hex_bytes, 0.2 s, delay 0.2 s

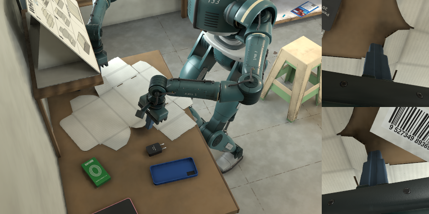R -294 1145 1225, -2 98 -18, -63 13 77, 0. L -75 1146 958, -20 98 0, -63 -13 76, 0. Base. Camera 1184, -2 74 68, 100 3 0

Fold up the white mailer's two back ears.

80E6F57C3800800800FFF80B9157BC800800800FFF800800800
